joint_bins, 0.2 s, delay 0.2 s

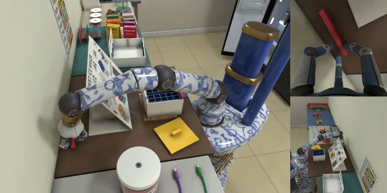R joints 15 53 4 43 -17 73 -100, 691 -217 35, 13 -27 -95, 1 96 -28, 33, tips 0 -24 147, 21 12 147, -21 12 147. Torso joints 397. Base. Camera 748 353 731, -45 -57 -69, -79 62 -1

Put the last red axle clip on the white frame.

128 128 128 129 128 127 128 48 128 129 128 127 127 128 129 128 128 128 128 128 128
